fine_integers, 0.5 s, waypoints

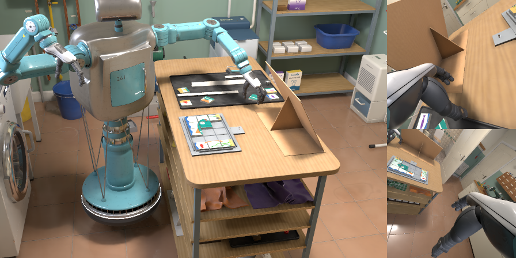R 361 -400 362, 0 0 -100, 92 38 0, 96, tips 15 -12 123, 21 106 124, 4 106 125. L 536 477 57, 3 0 -100, -99 -12 -3, 74, tips 15 -2 124, 24 -91 126, 7 -91 125. Base. Camera 1771 -1065 1050, -63 58 -52, 67 74 2
36054,-40016,36211,17427,26138,-19,9600,1503,-1201,12308,2119,10563,12425,406,10632,12533,53575,47746,5662,-23386,20727,-314,7382,1537,-232,12442,2407,-9112,12567,655,-9115,12538,0,0,0

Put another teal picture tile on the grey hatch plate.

36056,-40021,36211,17427,26135,-32,9600,1500,-1198,12309,2123,10560,12426,403,10630,12534,48475,56598,4106,-25140,18826,-29,7400,1536,-265,12445,2403,-9133,12565,649,-9181,12538,12,0,1
